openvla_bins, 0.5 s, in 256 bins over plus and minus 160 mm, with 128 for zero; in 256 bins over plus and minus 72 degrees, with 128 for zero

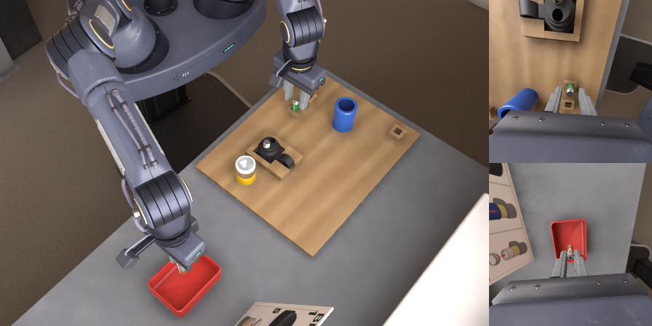R -118 177 1054, 2 54 84, -75 -55 37, 13. L 117 -145 1317, 2 54 84, -75 -55 37, 32. Base. Camera 1844, -2 -54 -84

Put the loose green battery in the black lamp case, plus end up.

128 128 128 128 128 128 19 128 128 128 128 128 128 26 128 128 128
